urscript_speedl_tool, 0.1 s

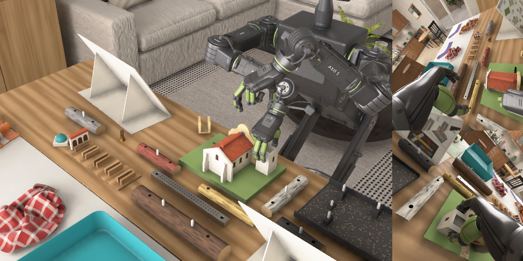R 231 941 1214, 2 100 4, -68 5 -73, 50, tips 15 12 124, 24 77 125, 6 77 125, -10 42 56, -22 42 51. L 164 689 1107, 0 100 1, 100 0 5, 69, tips 15 -5 124, 24 -88 125, 7 -89 125, -10 -40 66, -21 -39 60. Base. Camera 1789, 0 57 82, 100 0 0

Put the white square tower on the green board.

speedl(in_tool([-0.002, -0.010, -0.109, 0.00, 0.00, 0.00]), a=5) # right
rq_move(51) # right
set_thumb([-0.001, -0.057, 0.000]) # right
set_index([0.000, 0.074, 0.000]) # right
set_middle([0.000, 0.064, 0.000]) # right
set_ring([0.010, -0.020, 0.010]) # right
set_little([0.010, -0.020, 0.020]) # right
speedl(in_tool([0.003, 0.002, -0.002, 0.00, 0.00, 0.00]), a=5) # left
rq_move(69) # left
set_thumb([0.000, 0.000, 0.000]) # left
set_index([0.000, 0.000, 0.000]) # left
set_middle([0.000, 0.000, 0.000]) # left
set_ring([0.000, 0.000, 0.000]) # left
set_little([0.000, 0.000, 0.000]) # left
set_base([0.000, 0.000, 0.00])
